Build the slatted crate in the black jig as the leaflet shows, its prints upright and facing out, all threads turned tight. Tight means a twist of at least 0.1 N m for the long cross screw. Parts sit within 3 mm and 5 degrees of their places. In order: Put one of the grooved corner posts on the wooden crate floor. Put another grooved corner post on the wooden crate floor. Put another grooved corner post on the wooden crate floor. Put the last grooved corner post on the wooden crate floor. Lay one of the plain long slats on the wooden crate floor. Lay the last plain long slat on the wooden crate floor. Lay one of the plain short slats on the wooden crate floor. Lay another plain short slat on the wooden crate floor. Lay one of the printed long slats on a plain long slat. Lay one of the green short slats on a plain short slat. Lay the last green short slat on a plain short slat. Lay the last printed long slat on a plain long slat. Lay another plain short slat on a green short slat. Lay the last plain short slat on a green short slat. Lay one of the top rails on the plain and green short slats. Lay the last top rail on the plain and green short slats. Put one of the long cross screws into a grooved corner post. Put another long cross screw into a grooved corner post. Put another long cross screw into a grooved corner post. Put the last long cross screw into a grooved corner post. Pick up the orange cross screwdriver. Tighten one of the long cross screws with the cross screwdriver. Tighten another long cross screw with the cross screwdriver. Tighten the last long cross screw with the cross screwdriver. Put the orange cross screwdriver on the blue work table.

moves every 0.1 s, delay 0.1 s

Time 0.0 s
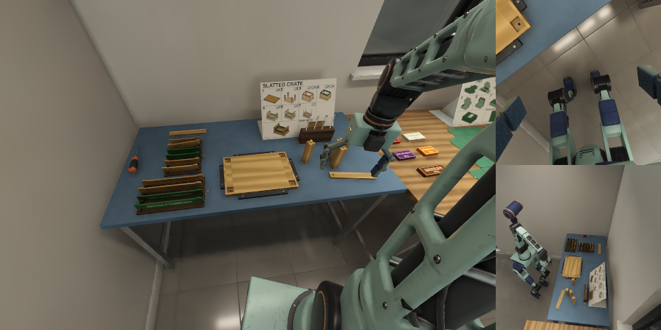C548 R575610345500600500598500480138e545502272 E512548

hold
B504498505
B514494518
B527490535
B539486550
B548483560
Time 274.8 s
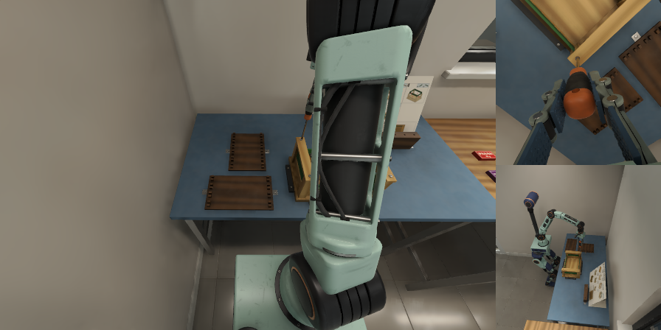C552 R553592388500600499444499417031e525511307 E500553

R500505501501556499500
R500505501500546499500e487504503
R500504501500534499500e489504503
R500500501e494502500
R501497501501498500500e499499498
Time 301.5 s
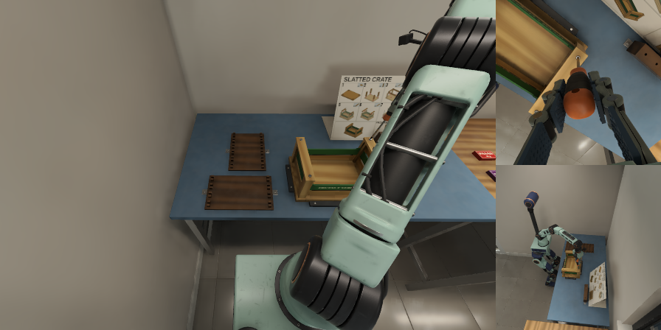C552 R623592388501600500569499573031e569529318 E500553

R499502501500557501500
R499502500500557501500
R499502501500557501500
R500502501500558500500
R500502501500557500500e492502507
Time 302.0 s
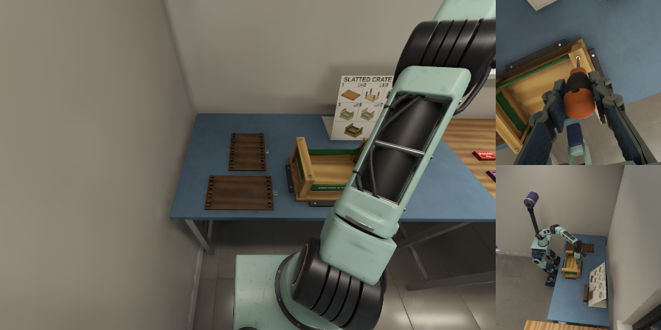C552 R623592388500600500597500475031e567530320 E500553

R500502500501557500500
R500502500500557500500
R500502501500557500500
R500502501500557500500
R500502500500557500500
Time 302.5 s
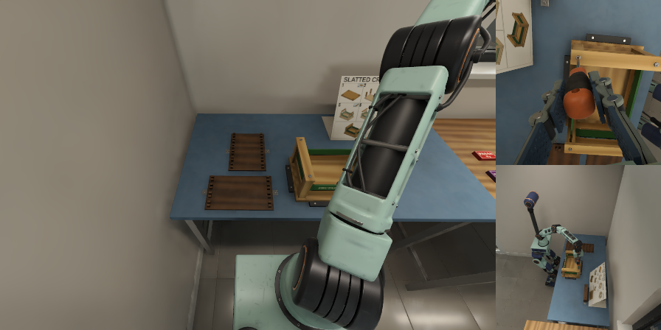C552 R623593388500600500525500403031e564531323 E500553

R501502500500558500500
R501502500500557500500
R500502500499556500500
R500502500499556500500
R500502500499557500500e494508508
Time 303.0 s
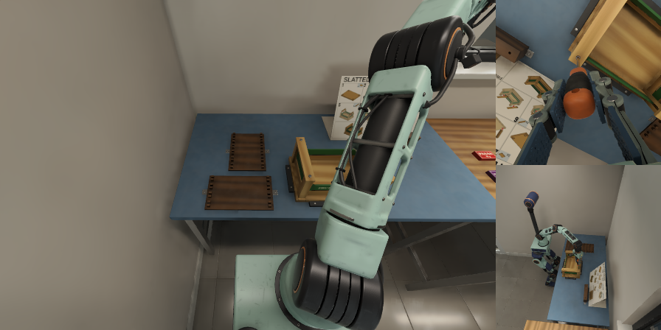C552 R623593388500600501427500431031e561532325 E500553

R500502500499558500500
R500502500499556500500
R500502500499547500500
R500501499499534500500
R500497499
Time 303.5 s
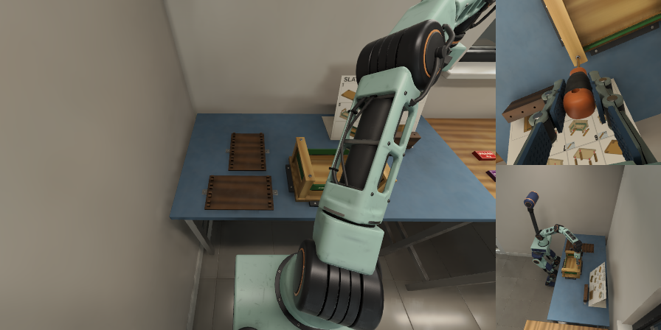C552 R623593388500600501402500520031e559535328 E500553

R500494499499498500500
R500494499499475500500
R500497500500456500500
R500499500500448500500
R500500500500446500500
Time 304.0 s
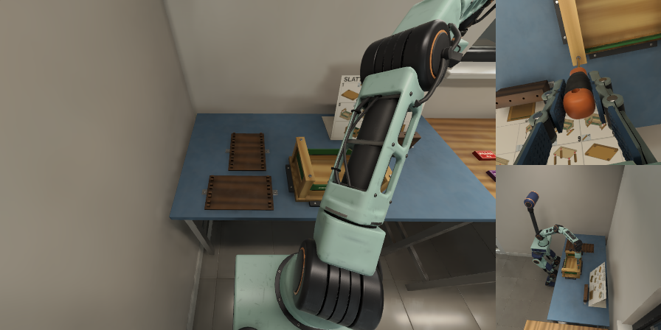C552 R623591388500600500401500483031e560534328 E500553

R500500500500446500500
R500500500500445500500e502497497
R499499500500446500500
R500500500500446500500
R500500500500446500500
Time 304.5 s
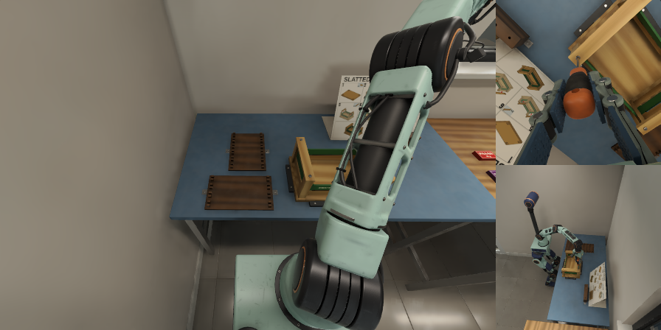C552 R623591388500600500463500407031e562533325 E500553

R500500500500446500500
R500499500500445500500
R500499499500445500500
R500500500500446500500
R500500500500447500500
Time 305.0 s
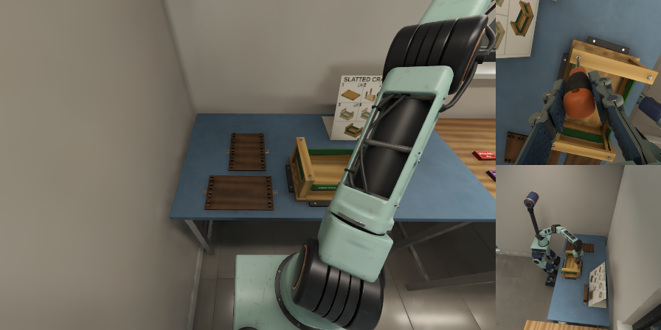C552 R623591388500600500559500420031e564531322 E500553

R500500500500446500500
R500500500500445500500
R500500500500445500500e503500498
R500499500500446500500
R499500500500446500500
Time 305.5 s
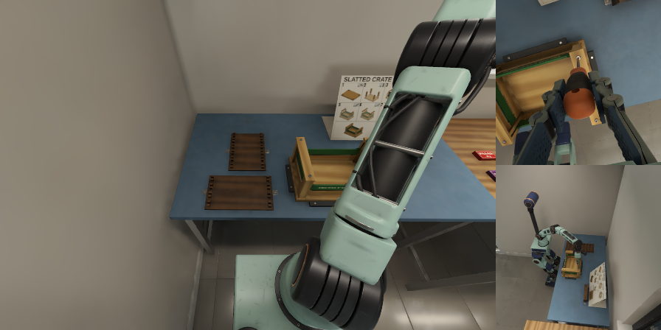C552 R623591388500600500600500508031e567530320 E500553

R500500500500445500500
R500500500500446500500
R500500500500447500500
R500499500500455500500
R500499500500467500500
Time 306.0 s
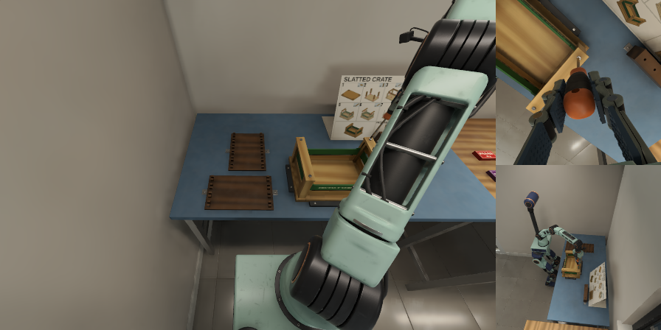C552 R623591388500600500547500588031e570529318 E500553

R500500500500482500500
hold
hold
R500501501
R500502501
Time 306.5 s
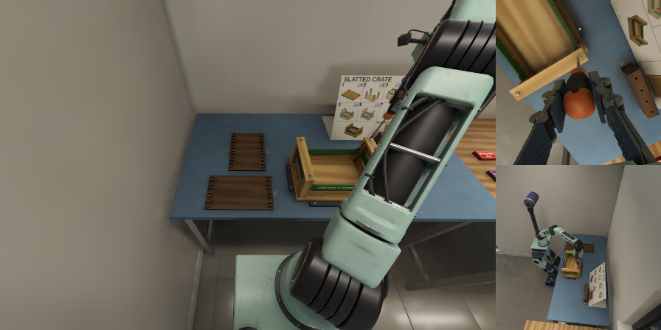C552 R623591388500600500526500597031e571529317 E500553

R500505501
R500506501500503500500
R500505500500523500500
R500506500500544500500
R500506500500554500500
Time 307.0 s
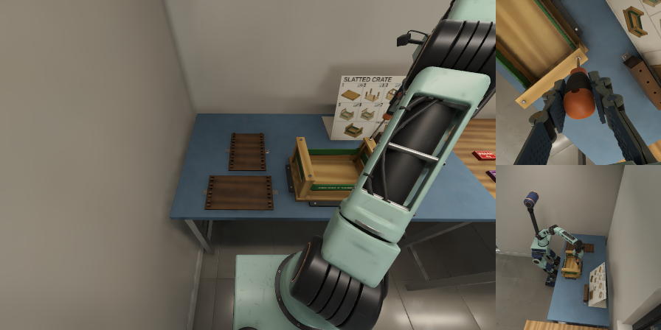C552 R623592388500600500548500588031e571530318 E500553

R500506500499556500500
R500506501499556501500
R500506500499556501500
R500505500499557501500
R500505500499556501500e492504508
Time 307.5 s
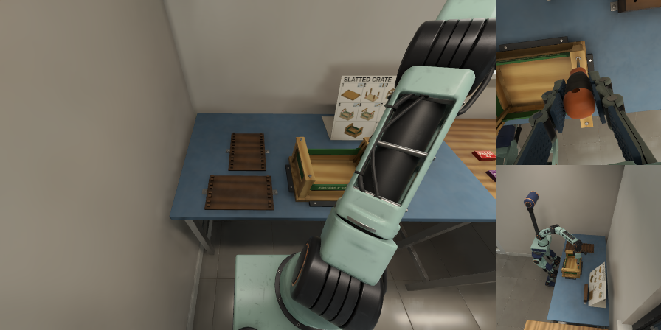C552 R623592388501600501600499503031e568530320 E500553

R499505501499556501500
R499505501499556500500
R499505501499557500500
R500505500500556501500
R500505500500557501500
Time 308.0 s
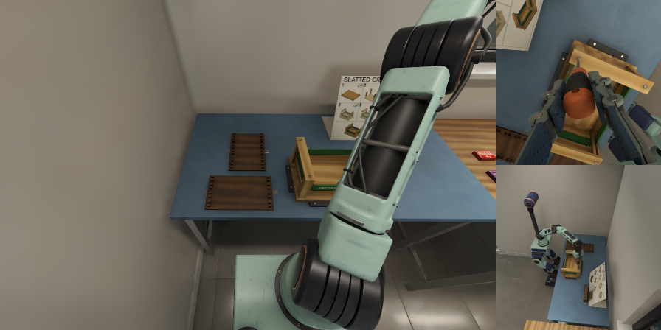C552 R623592388501600500553499415031e564531323 E500553

R499505501500556501500
R499505501500557501500
R499505501500557501500
R500505501500557501500
R500505501500557501500
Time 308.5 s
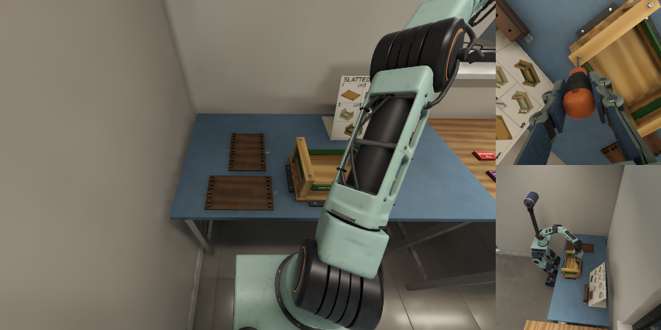C552 R623592388501600500454500411031e562532326 E500553

R500505501500557500500
R499505501500556500500
R500505501500557500500e493506508
R500505501500555500500
R500505502500547500500
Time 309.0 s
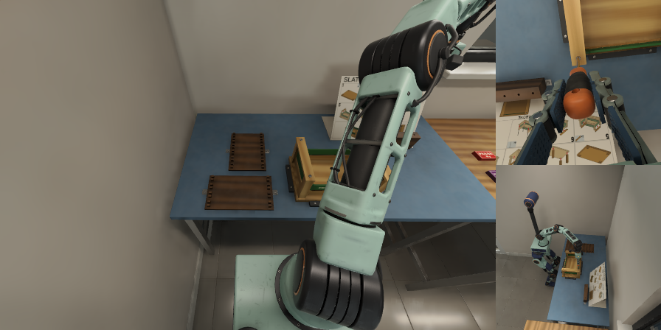C552 R623592388500600500400500495031e560535328 E500553

R500504501500535500500
R501501501
R500497501500498500500
R500496501500475500500
R500497500500456500500
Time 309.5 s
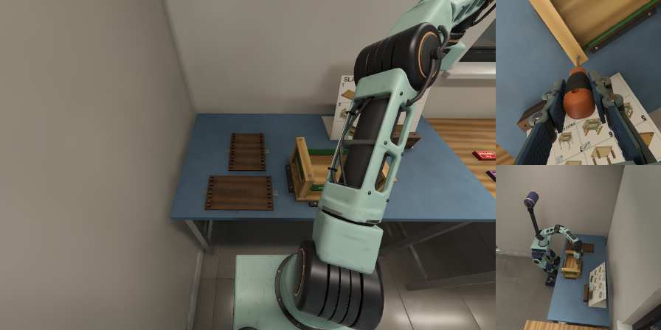C553 R623592388500600500404500527031e559536329 E500553

R501499499500448500500
R500500500500445500500
R500499500500446500500
R500500500500447500500
R500500500501446500500
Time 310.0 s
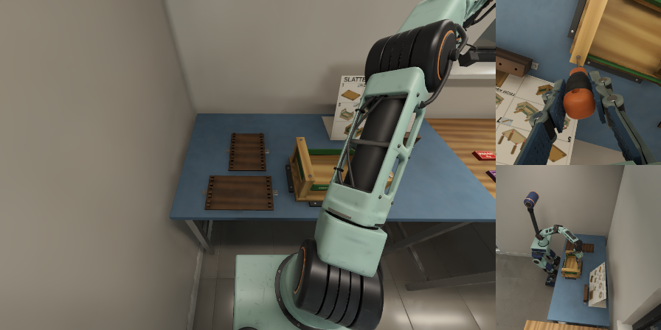C552 R623591388500600500424500435031e561534327 E500553

R500499500501446500500e501497497
R500499499500446500500
R499501500499446500500
R500500500500446500500
R500500500500446500500
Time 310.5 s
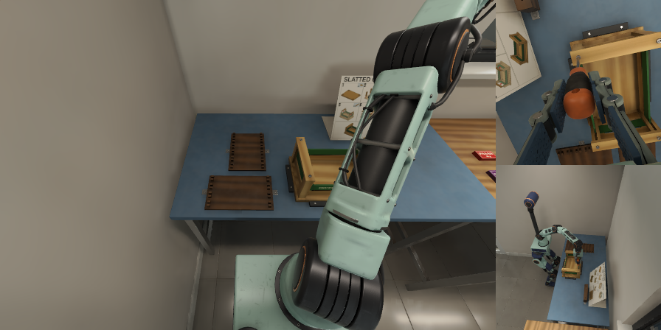C552 R623591388500600500516500401031e563532325 E500553

R500500500500446500500
R500500500500446500500
R500499500500446500500
R500499500500446500500
R500500500500446500500
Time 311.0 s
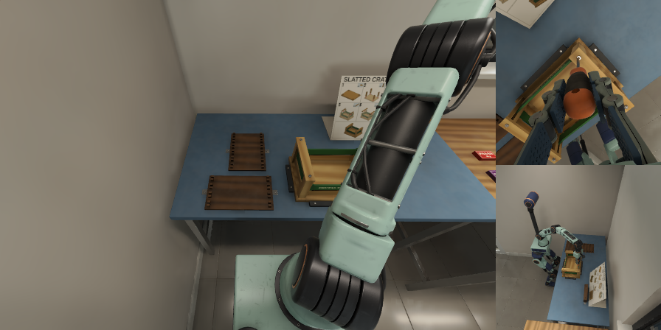C552 R623591388500600500592500462031e566531322 E500553

R500500500500446500500
R500500500500445500500
R500499500501445500500
R500499500501447500500
R499500500500448500500
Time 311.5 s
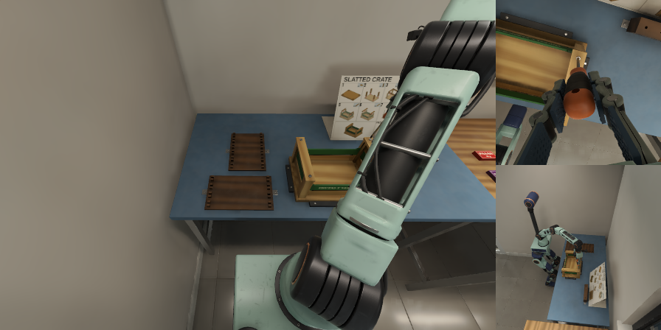C552 R623591388500600500581500558031e569530319 E500553

R500501500500455500500
R500500500500467500500
R500499499500482500500
R500500500500494500500
R500500500
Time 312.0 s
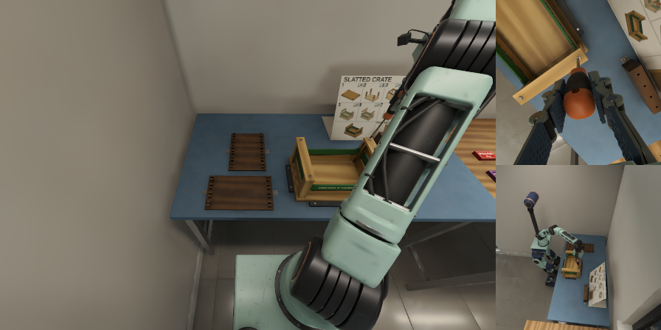C552 R623591388500600500533500594031e571529318 E500553

hold
hold
R500501500
R500502500
R500505500
R500506500500504500500e495500502
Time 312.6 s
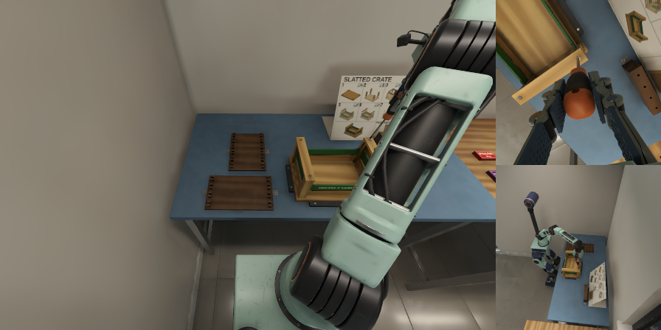C552 R623592388500600500533500595031e571530318 E500553

R500505500500523500500
R499505500499543500500
R499505501499553500500
R500505501500555500500
R500505501500556500500
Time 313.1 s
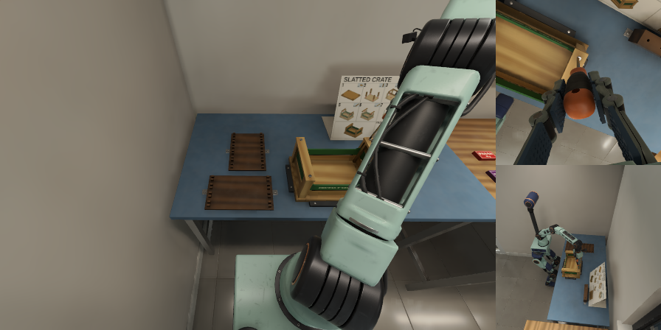C552 R623592388500600500582500557031e568529319 E500553

R501505501500556500500
R501505501500556500500
R501505501500555500500
R501505501500555500500
R501505501499556500500
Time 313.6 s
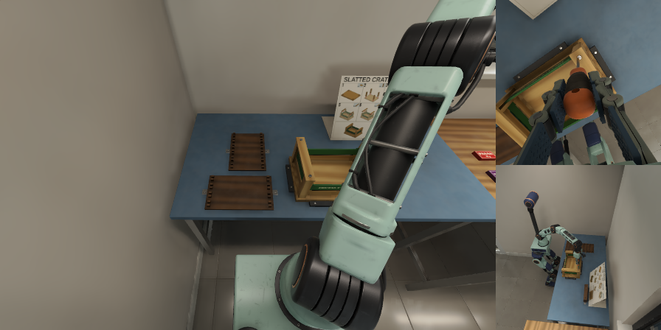C552 R623592388500600501591501458031e566530321 E500553

R501505501499556500500
R501505501499556500500
R501505501499556500500
R500505501500555500500e491504508
R500503501500555500500
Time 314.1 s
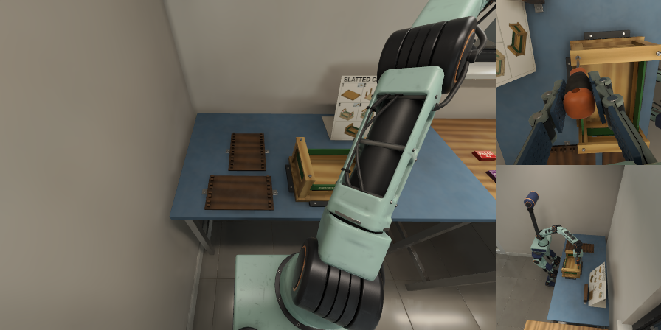C552 R623593388500600500511500401031e563532324 E500553

R500503501500556500500
R500504501500556500500
R500503501500556500500
R500502501500555500500
R500502500500555500500
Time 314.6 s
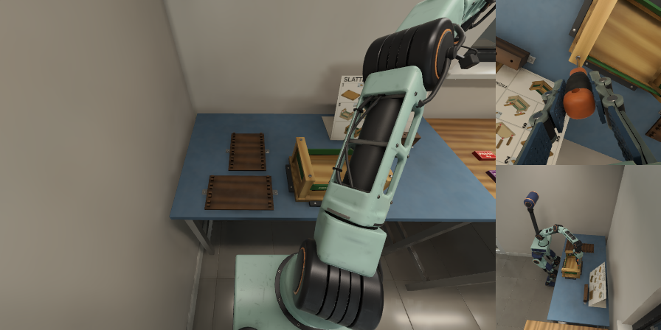C552 R623593388500600500420500440031e560534327 E500553

R500502500500555500500
R500502500499554500500
R500502501499545500500
R500502500499533500500
R500498500
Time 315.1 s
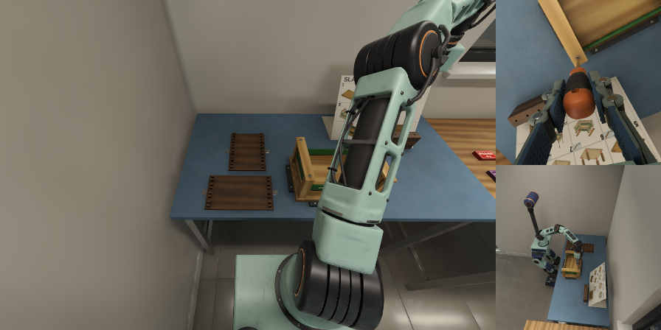C552 R623593388500600500404500527031e558535329 E500553

R500494500500498500500
R500494499500475500500
R500497499500456500500e502498498
R500499500500447500500
R500500501500446500500
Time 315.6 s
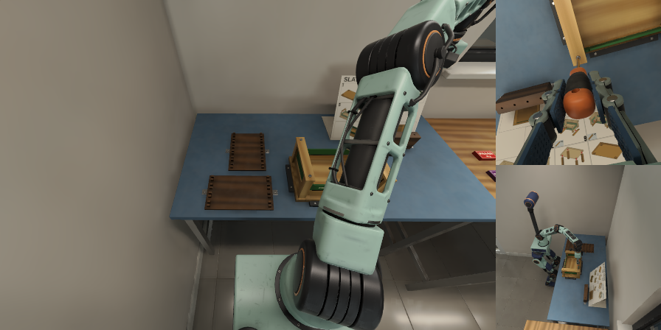C552 R623591388500600500400500490031e559535329 E500553

R500499500500446500500
R500500500500446500500
R500500500500446500500
R500500499500445500500
R500499500500445500500
